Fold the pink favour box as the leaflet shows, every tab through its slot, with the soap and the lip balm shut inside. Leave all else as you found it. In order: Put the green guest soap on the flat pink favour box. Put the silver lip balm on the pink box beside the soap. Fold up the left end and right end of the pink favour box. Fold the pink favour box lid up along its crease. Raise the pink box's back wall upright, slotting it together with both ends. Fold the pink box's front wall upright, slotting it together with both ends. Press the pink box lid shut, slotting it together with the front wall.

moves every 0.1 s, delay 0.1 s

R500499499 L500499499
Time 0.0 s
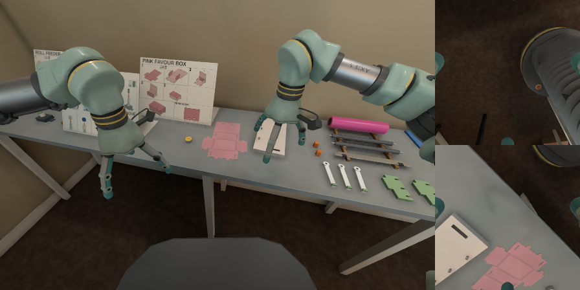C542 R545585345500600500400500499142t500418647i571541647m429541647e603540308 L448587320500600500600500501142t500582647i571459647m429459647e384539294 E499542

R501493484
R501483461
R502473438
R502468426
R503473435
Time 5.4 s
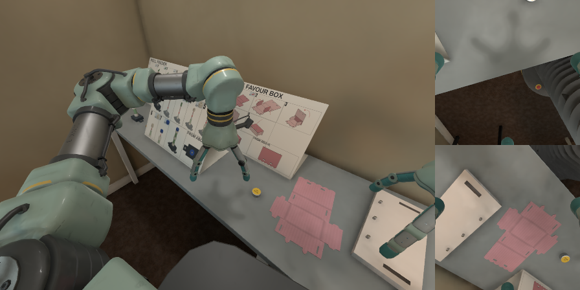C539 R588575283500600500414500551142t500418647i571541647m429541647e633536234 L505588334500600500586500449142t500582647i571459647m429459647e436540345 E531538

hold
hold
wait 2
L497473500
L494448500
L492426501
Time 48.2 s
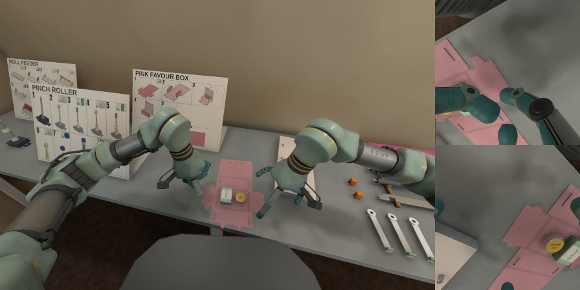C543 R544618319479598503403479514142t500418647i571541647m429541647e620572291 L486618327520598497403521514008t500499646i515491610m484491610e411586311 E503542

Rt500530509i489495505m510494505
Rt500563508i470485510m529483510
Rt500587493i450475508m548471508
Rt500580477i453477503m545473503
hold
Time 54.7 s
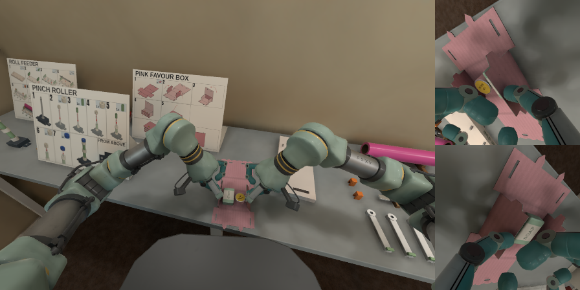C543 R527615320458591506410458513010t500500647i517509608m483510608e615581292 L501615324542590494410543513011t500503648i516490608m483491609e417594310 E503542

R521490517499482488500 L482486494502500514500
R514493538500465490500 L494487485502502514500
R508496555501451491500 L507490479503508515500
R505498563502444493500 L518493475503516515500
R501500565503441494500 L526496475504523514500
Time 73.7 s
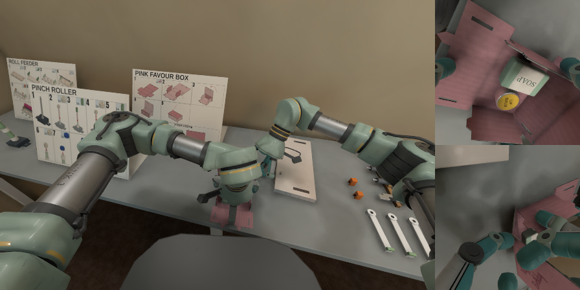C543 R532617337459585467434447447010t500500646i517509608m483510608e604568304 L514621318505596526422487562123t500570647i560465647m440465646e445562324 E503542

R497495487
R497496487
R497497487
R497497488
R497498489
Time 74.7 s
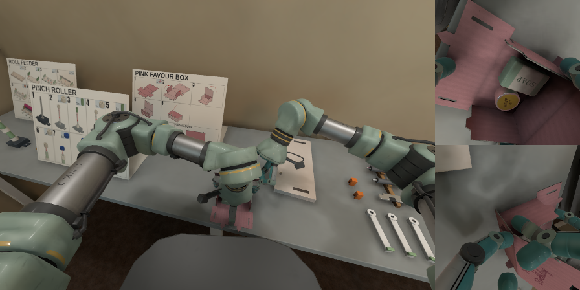C543 R531615330459585467434447447010t500499647i517509608m483510608e607569302 L514620318505596526422487562124t500570647i561466646m441465646e445562324 E503542

R499499502t500502499 Li499499500m499501500
R499498503 L498500501498499501500m498501500
R499497503 L499499501494500501500
Rt500499500 L499499501494500501500
Rt500499500
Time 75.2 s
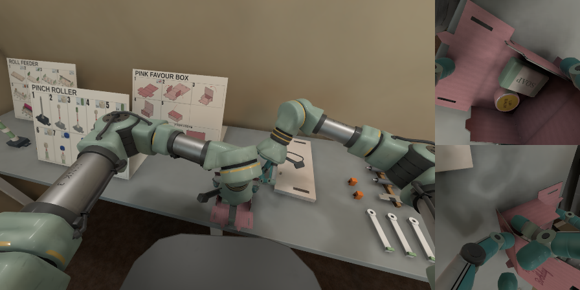C543 R531615331459585467434447447010t500501647i517509608m483510608e607569302 L514621318504597524423488562124t500570647i561465646m439465646e445562325 E503542

R499498499
Lm501500500
Rt500501500
hold
Lt500504500i504498500m497498500
R500499498500501500500 L498500497t500509501i511494500m489494500
L498500495499501500500t500512499i513493499m488493499
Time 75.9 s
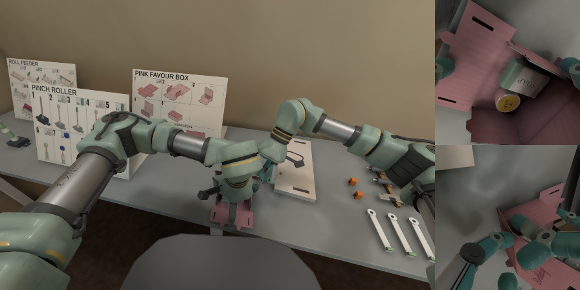C543 R531615331459585467434447447010t500500647i517509608m483510608e607568302 L514620318504598521423489562126t500571647i561464646m439465646e445563324 E503542

L498500492t500509498
L497497487t500506498i503499499
L495489475t500502499
L494480463i499500500
L493478459
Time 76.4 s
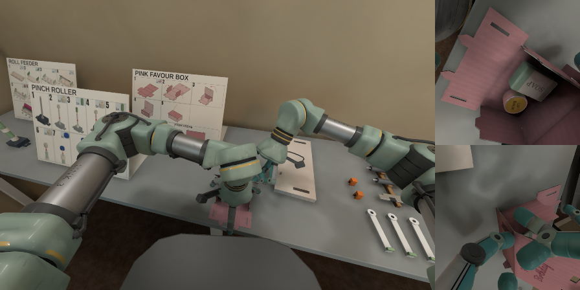C543 R531615331458585467434447447010t500500647i517509608m483510608e607569302 L513620315504598520423490563142t500585645i574458645m426458645e445563324 E503542

L493479463
L494479471
L496477478
L497482486
L498488492
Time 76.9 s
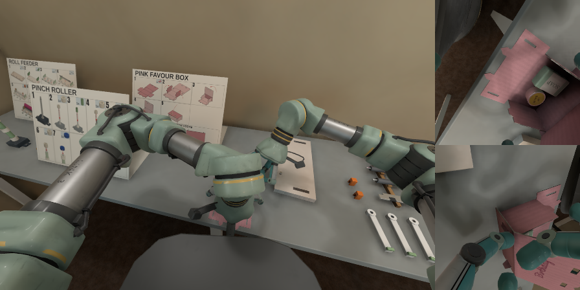C543 R531615331458585467434447447010t500500647i517509608m483510608e607569302 L512612302504598521423490563142t500584645i573457645m426458645e449558325 E503542

hold
hold
hold
hold
Lt500494503i497502501m503502502
Lt500471510i485508507m514508507
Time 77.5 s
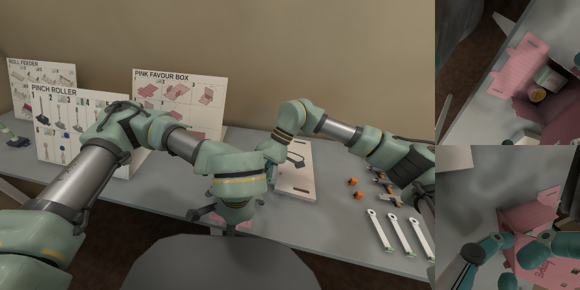C543 R531615331458585467434447447010t500500647i517509608m483510608e607569302 L511609300504598520423490563142t500584645i573458645m426458645e450556325 E503542

Lt500439510i466517511m533519511
Lt500415496i446527508m550529508
Lt500413474i459520504m539523504
Lt500445475i477511500
Lm508505500
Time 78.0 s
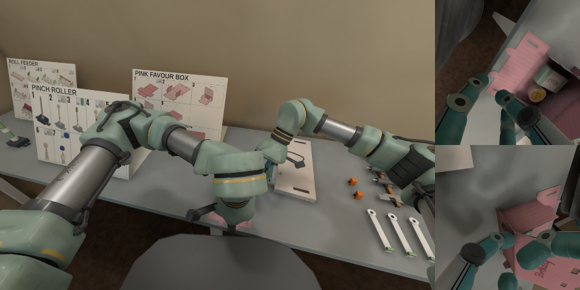C543 R531615331458585467434447447010t500500647i517509608m483510608e607569302 L511609300504598520423490563035t500481641i523482657m474485657e450556325 E503542

Lt500496497i497502499m504502499
Lt500507506i490508491m507504492
Lt500516510i493507477m509505476
Lt500523511i498505461m503501459
Lt500523509i507499463m496497464
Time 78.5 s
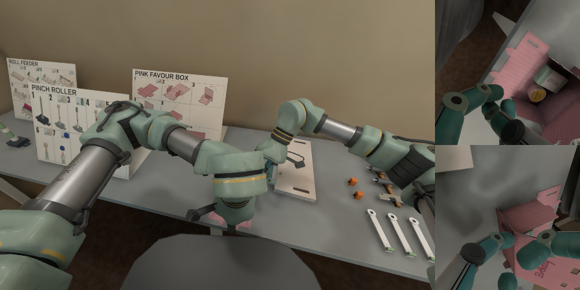C543 R531615331458585467434447447010t500500647i517509608m483510608e607569302 L511609300504598520423490563014t500478639i508493640m490494640e450556325 E503542

Li506497479m496497479
Lt500513505i500497487m500498491
Lt500506502i502498495m498498496
Lt500503500m498499497
L500498498499511500500
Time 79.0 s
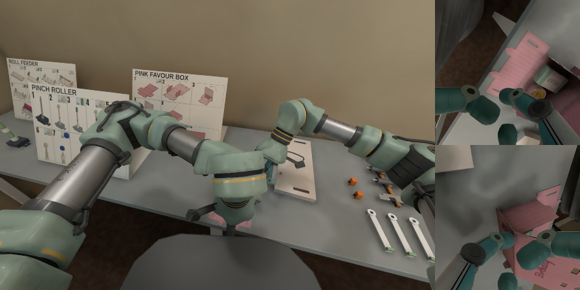C543 R531615331458585467434447447010t500500647i517509608m483510608e607569302 L511609300504598520423490563009t500499647i516491609m484491610e450556325 E503542

L501497495497532499500
L502496493496551499500
L503495492495563500500
L504495492494568501500
L505496493494570502500
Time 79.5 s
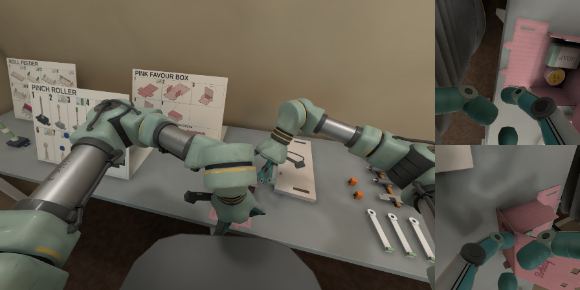C543 R531615331458585467434447447010t500500647i517509608m483510608e607569302 L512608298512599512465493593009t500500646i517490608m484491609e446555325 E503542

L506497494494571503500
L506498495495571503500
L506499495496571504500
L506501496497571504500
L507502496498572505500
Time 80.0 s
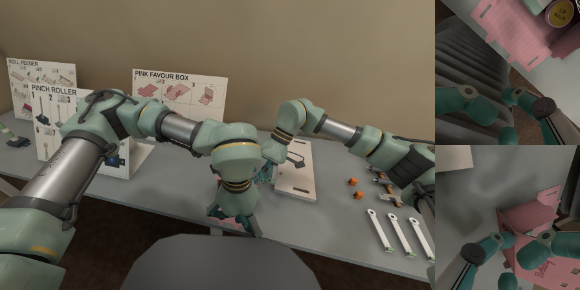C543 R531615331458585467434447447010t500500647i517509608m483510608e607569302 L515608295509599493555501583009t500500646i517490608m484491609e444549325 E503542

L507503496499572505500
L507503497501571506500
L506504497502571506500
L506505497503571505500
L505507497504571505500
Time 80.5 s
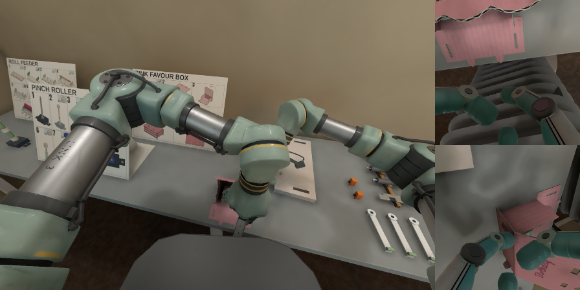C543 R531615331458585467434447447010t500500647i517509608m483510608e607569302 L517610294492599493600508503009t500500646i517490608m484491609e456539323 E503542

L505510497504571504500e530482491
L504513498505572503500e526485491
L504516499506572502500e522489492
L503518499506571501500
L503519499506571500500
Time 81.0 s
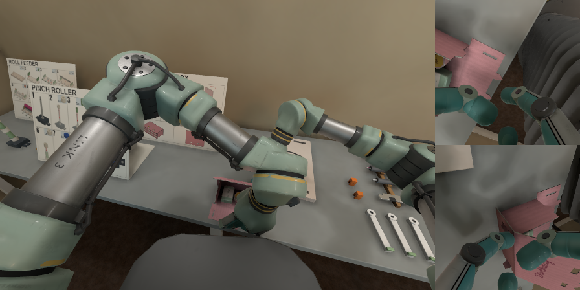C543 R531615331458585467434447447010t500500647i517509608m483510608e607569302 L519615294488599510559515421009t500500646i517490608m484491609e468532319 E503542

L503520500506571498500
L502517500505560498500
L501510499503539498500
hold
hold
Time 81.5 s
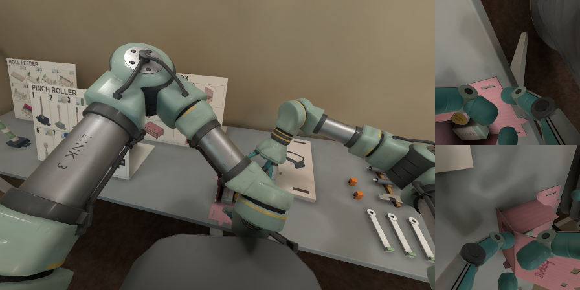C543 R531615331458585467434447447010t500500647i517509608m483510608e607569302 L521621295502598520487520403009t500500646i517490608m484491609e470529318 E503542

L499500499
L499499499500501500500
hold
L499499499
hold
L497502501500502500500
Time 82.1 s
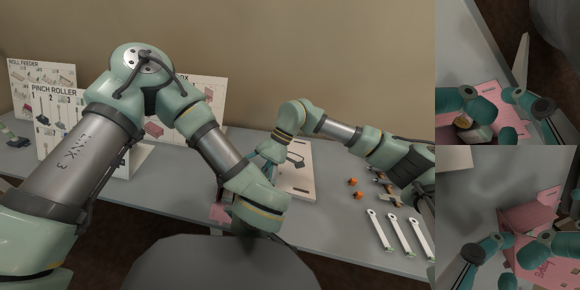C543 R531615331458585467434447447010t500500647i517509608m483510608e607569302 L521622295504598520483521404009t500500646i517490608m484491609e470529318 E503542

L495508505500505500500
L494512506500506500500
L495512505
L497509504
L499504504
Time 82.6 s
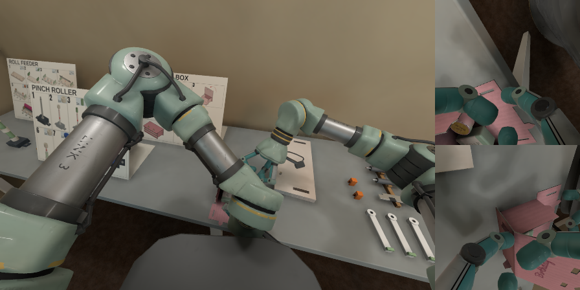C543 R531615331458585467434447447010t500500647i517509608m483510608e607569302 L520625297504598520478520405009t500500646i517490608m484491609e469530319 E503542

L500501504
L501500505
L500500505t500501501
L500500505
L500498504501500500500t500501502
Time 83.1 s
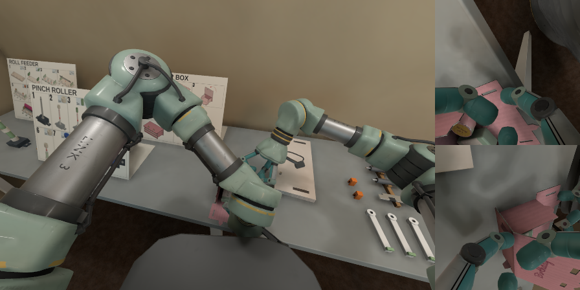C542 R531615331458585467434447447010t500500647i517509608m483510608e607569302 L520626299505598520477520405009t500500646i517490608m484491609e468531319 E503542

L500494504502500499500
L500491503503500499500
L500489502503500499500
L500487501504500499500
L500487501505500499500
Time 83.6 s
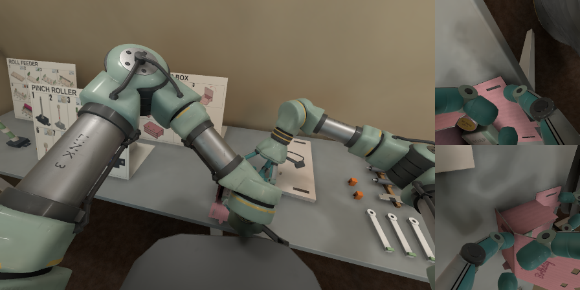C543 R531615331458585467434447447010t500500647i517509608m483510608e607569302 L520624300505597522477523405012t500504649i517490608m484491609e467529319 E503542

L500487503506500499500
L501487505507500498500t500496498
L501488506507500498500
L501488507507500498500t500494497
L502489509507500498500
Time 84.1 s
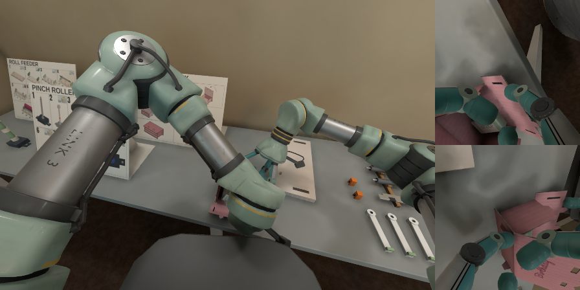C542 R531615331458585467434447447010t500500647i517509608m483510608e607569302 L521619301507595529478530407012t500505650i517490608m484491609e468525317 E503542

Rt500500499 L502490511507500498500t500493496
L502492512507500498500t500493496
L503495514507500498500t500492495
L502499513507500499500
Rt500501500 L502501511507500499500
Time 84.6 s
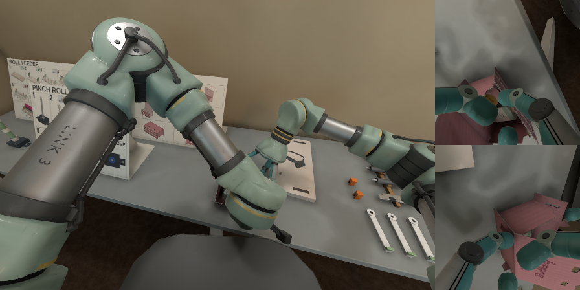C542 R532615331458585468434447447010t500499646i517509608m483510608e607568302 L522616306509592537478538410013t500495644i517490608m484491609e469521316 E503542

L501501507506500499500
R498499497 L501502505505500498500t500502501
Rt500501500 L500502505t500503502
L500502505502500499500t500505503
L500501505t500506504
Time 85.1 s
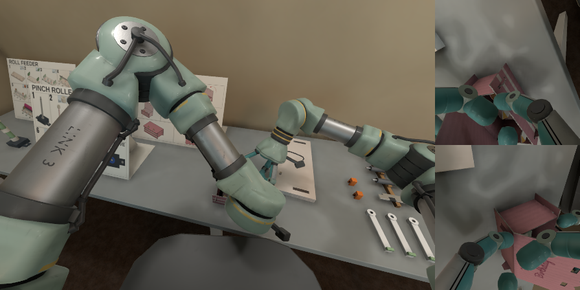C543 R531615331458585467434447447010t500499647i517509608m483510608e607569302 L523616309511589543479545413015t500491641i517490608m484491609e471520315 E503542

L500501505t500507505
Rt500503499 L500501505t500509506
Rt500504499 Lt500510507
Lt500512507
Rt500505498 Lt500513508
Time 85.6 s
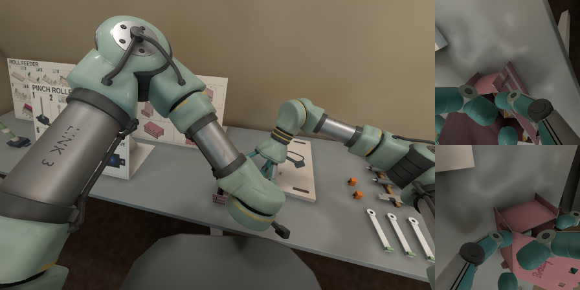C542 R531615332458585468433447447011t500498648i517509608m483510608e607569302 L523616310511589544479546414014t500493642i517490608m484491609e471520315 E503542

Lt500514508
Rt500505497 Lt500514508
Lt500515508
R500498500500503500500t500505497 L498504499t500516509
R503497505500507500500t500506496 L497504496t500517509
R500491505502503497500 L496503490498501501500t500517509
R492483501507491491500t500503498 L494502484495501502500t500519510
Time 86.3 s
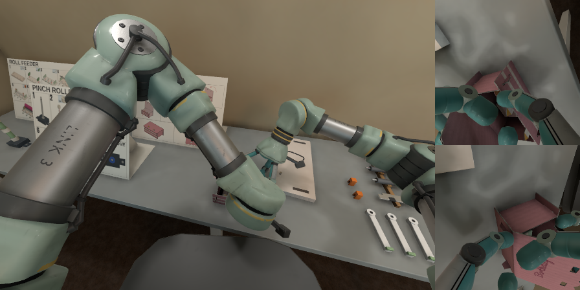C542 R532615332458585469432447449010t500501646i517509608m483510608e608569302 L523615310511589545479546414013t500495643i517490608m484491609e470520315 E503542

R483475495512479486500t500498501 L493497477490501503500
R476470489517471483500t500496502 L491491472485500504500t500520510
R474469487519468483500 L491484469481500504500t500518508
R474469485521466484500 L492477468479500505500t500506502
R474470483522466486500 L493473472479500505500t500491496
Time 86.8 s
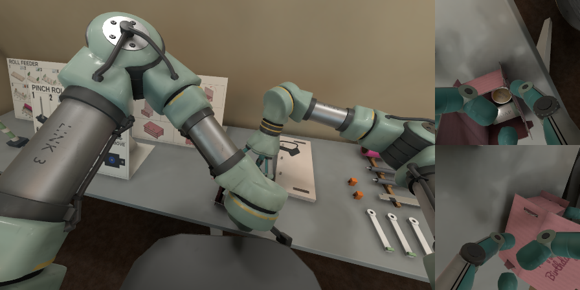C543 R527607330478594475440467427010t500501646i517509608m483510608e599556308 L520613302508594533477534409019t500514653i517490608m484491609e468519315 E503542

R474471482524466488500 L495475479481500505500t500487495
R477479482520472491500 L497481486484500503500t500488494
R483492482513482494500 Lt500493496
R489504482 L499494496
R494512484
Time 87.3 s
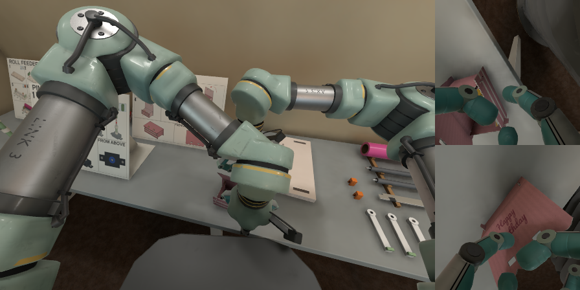C542 R519598325499600498473498404010t500500646i517509608m483510608e588541313 L519605294503599510476510404010t500501647i517490608m484491609e461518316 E503542

R496515486501499500500
R497517488
R497517490
R497518492
R498518494
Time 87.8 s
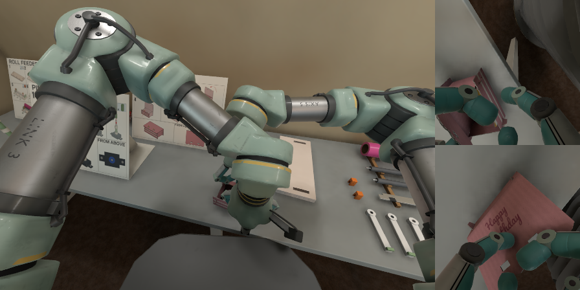C543 R517604320500600500475500403010t500500646i517509608m483510608e586544313 L519605293503600508476509403009t500500646i517490608m484491609e460518316 E503542

R499518497
R499517498
R500514499t500500501
R500511500
R500509500t500499501
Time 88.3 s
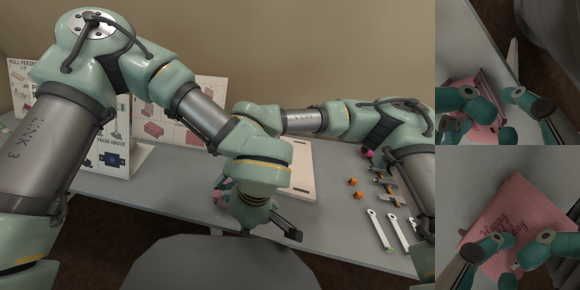C543 R516611319500600500475500403010t500501646i517509608m483510608e586549314 L519605293503600508476509403009t500500646i517490608m484491609e460518316 E503542

R500507500
hold
R499501499
R499498499t500497501
R499493498t500496502
R499485499
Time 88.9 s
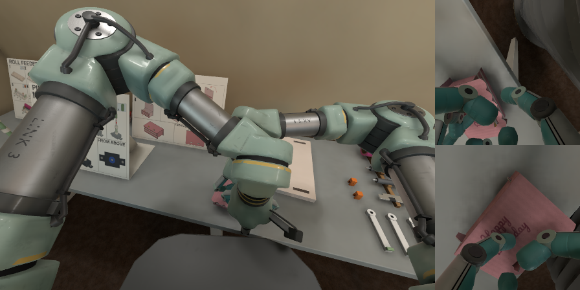C542 R517613319500600500475500403011t500502646i517509608m483510608e586551314 L519605293503600508476509403009t500500646i517490608m484491609e460518316 E503542

R507474504
R520463512t500501500
R532455520
R540451525t500501499
R536457522
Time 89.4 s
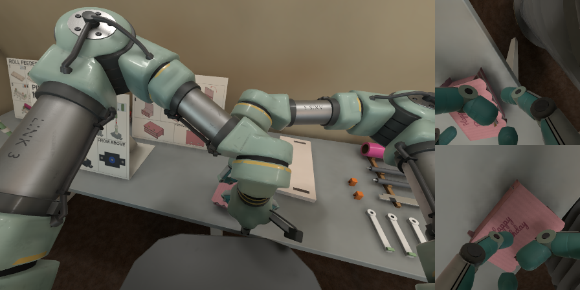C543 R521603322500600500475500403010t500499647i517509608m483510608e590544312 L519605293503600508476509403009t500500646i517490608m484491609e460518316 E503542

R524471514
hold
hold
hold
hold
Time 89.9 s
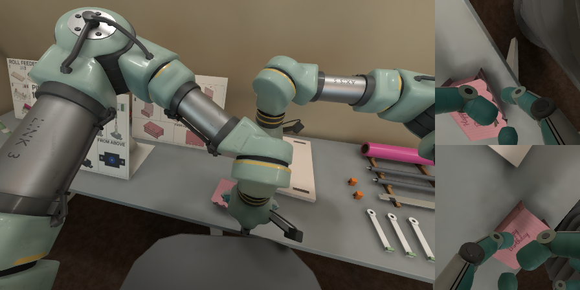C543 R530593328500600500475500403010t500500647i517509608m483510608e597536307 L519605293502600508476509403009t500500646i517490608m484491609e460518316 E503542

hold
Rt500496502i501501504m499500504
Rt500476507i508505521m492505521
Rt500450508i529517537m471516537
Rt500433499i543525532m457525532
Rt500450495i544526515m456525515
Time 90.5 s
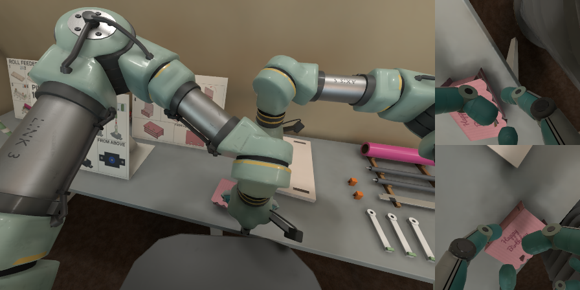C543 R531593328500600500475500403042t500474654i526515632m474515632e597536307 L519605293502600508476509403009t500500646i517490608m484491609e460518316 E503542

Rt500468492
Ri513507498m487507498
Ri504502499
hold
Lt500504502i501500504m499499504
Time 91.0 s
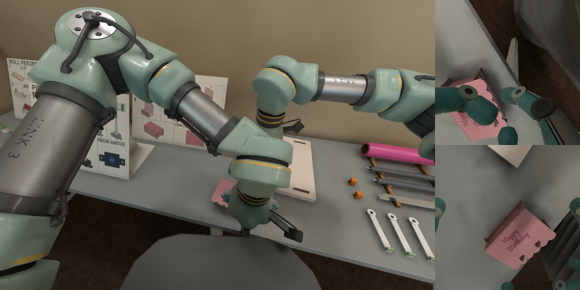C543 R530593328500600500475500403142t500419647i570541647m430540647e597536307 L519605293502600508476509403009t500500646i517490608m484491609e460518316 E503542

Lt500524507i508495521m492495520
Lt500550508i529483537m471483536
Lt500567500i543475533m457475532
Lt500550495i544475515m456474515
Lt500532492
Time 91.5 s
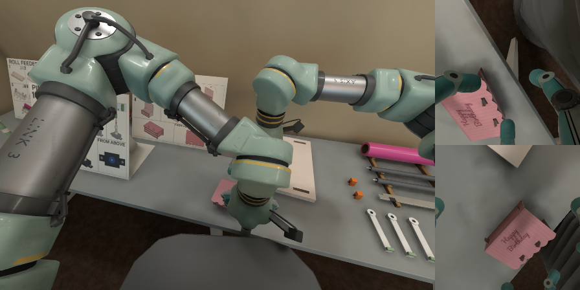C543 R530593328500600500475500403142t500418647i571541647m429540646e597536307 L519605293502600508476509403083t500550655i543475645m457475645e460518316 E503542

Lt500514495i513493498m487493499
Lm496498499
hold
L494495504
L486488514
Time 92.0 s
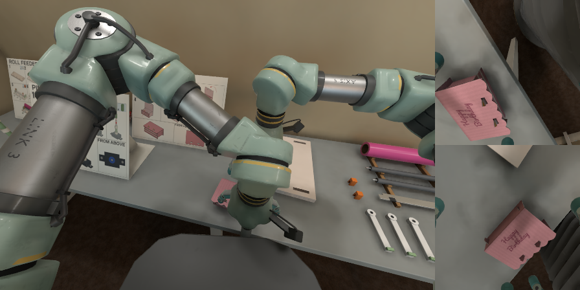C543 R530593328500600500475500403142t500418647i571541647m429540646e597536307 L519605293502600508476509403142t500582647i571459646m430459647e460518316 E503542

L475481522
L467478525
L460478522
L454479518
L451481514500500501500
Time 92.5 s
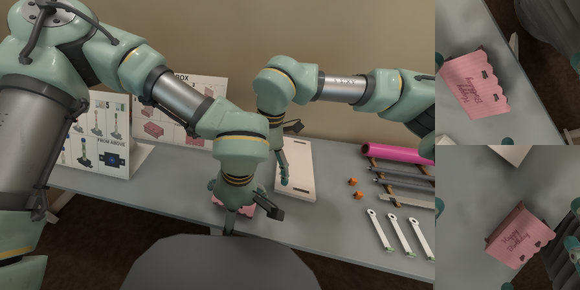C543 R530593328500600500475500403142t500418647i571541647m429540646e597536307 L510599301503600508476509403142t500582647i571459646m429459646e447514315 E503542

L449482512
L457485509
L472490505
L486495502
hold
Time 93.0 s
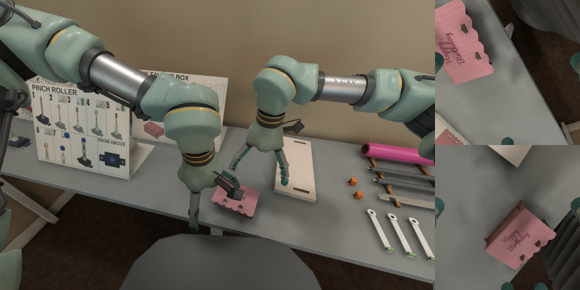C543 R531593328500600500475500403142t500418647i571541647m429540646e598536307 L493593306502600508476509403142t500582647i571459646m429459646e427511311 E503542

hold
hold
hold
hold
hold
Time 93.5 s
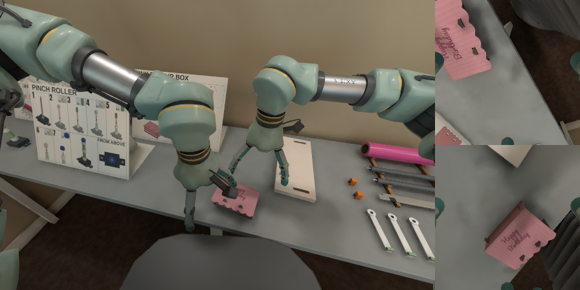C543 R531593328500600500475500403142t500418647i571541647m429540646e597536307 L492593306502600508476508403142t500582647i571459646m429459646e425510310 E503542

hold
hold
hold
hold
hold
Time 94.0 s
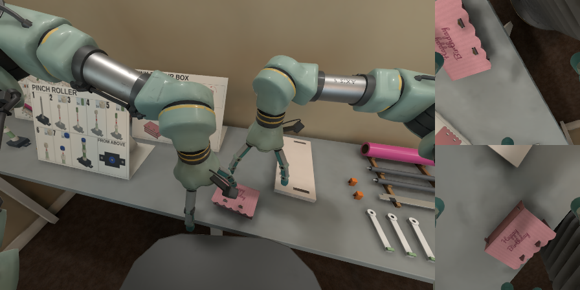C543 R531593328500600500475500403142t500418647i571541647m429540646e597536307 L492593306502600508476508403142t500582647i571459646m429459646e425510310 E503542

done
